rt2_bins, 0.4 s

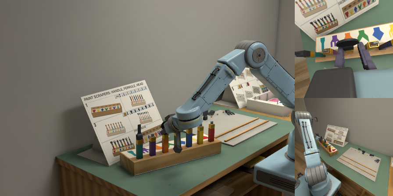R 444 462 996, 79 -22 -56, -26 -96 1, 31. Base. Camera -519 1579 1526, 66 -70 -26, -73 -69 0

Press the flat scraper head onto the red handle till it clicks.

0 102 129 139 129 128 127 176 128 128 128
